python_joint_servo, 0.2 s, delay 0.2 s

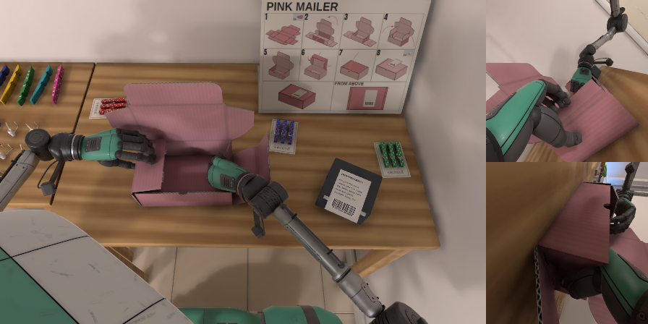R joints 19 42 -37 113 37 -31 -65, 524 -94 25, 81 -2 -58, 2 100 -1, 0, tips 15 40 123, 19 52 125, 6 50 125, -10 43 56, -22 42 51. L joints 38 40 -35 80 128 -69 -96, 500 104 81, 10 -68 -72, 8 73 -68, 55, tips 15 -7 125, 21 -76 125, 4 -78 125, -12 -74 122, -27 -76 109. Torso joints 220. Base. Camera 110 -143 781, 49 0 -87, 0 -100 0
right.servo_j([0.336, 0.729, -0.646, 1.975, 0.651, -0.549, -1.128])
right.gripper.move(0.000)
right.move_thumb(0.015, 0.040, 0.123)
right.move_index(0.019, 0.052, 0.125)
right.move_middle(0.006, 0.050, 0.125)
right.move_ring(-0.010, 0.043, 0.056)
right.move_little(-0.022, 0.042, 0.051)
left.servo_j([0.659, 0.703, -0.603, 1.403, 2.236, -1.213, -1.670])
left.gripper.move(0.055)
left.move_thumb(0.015, -0.007, 0.125)
left.move_index(0.021, -0.076, 0.125)
left.move_middle(0.004, -0.078, 0.125)
left.move_ring(-0.012, -0.074, 0.122)
left.move_little(-0.027, -0.076, 0.109)
torso.move(0.220)
base.move(0.000, 0.000, 0.000)

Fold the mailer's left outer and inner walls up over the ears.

right.servo_j([0.320, 0.724, -0.654, 1.946, 0.632, -0.494, -1.150])
right.move_thumb(0.019, 0.068, 0.110)
right.move_index(0.019, 0.036, 0.118)
right.move_middle(0.004, 0.037, 0.117)
right.move_ring(-0.010, 0.044, 0.056)
right.move_little(-0.021, 0.041, 0.052)
left.servo_j([0.782, 0.782, -0.758, 1.555, 1.993, -1.082, -1.416])
left.gripper.move(0.046)
left.move_thumb(0.015, -0.012, 0.125)
left.move_index(0.021, -0.071, 0.125)
left.move_middle(0.004, -0.074, 0.125)
left.move_ring(-0.012, -0.069, 0.122)
left.move_little(-0.027, -0.072, 0.109)
